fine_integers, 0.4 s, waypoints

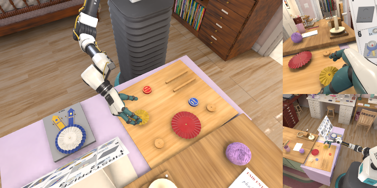R 576 -347 69, 35 68 -64, 92 -38 9, 96, tips 15 -10 124, 23 103 125, 6 103 125, -10 40 67, -21 39 59. Base. Camera 883 -484 693, -49 26 -84, 49 87 -2
57556,-34749,6865,-20761,-14506,-10438,9600,1515,-958,12386,2343,10323,12509,604,10332,12533,-992,3962,6671,-2096,3926,5921,0,0,0

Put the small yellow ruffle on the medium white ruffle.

58485,-34551,6389,-20767,-14500,-10433,9600,1518,-962,12387,2342,10340,12504,609,10372,12515,-998,3972,6654,-2071,3924,5912,10,6,2
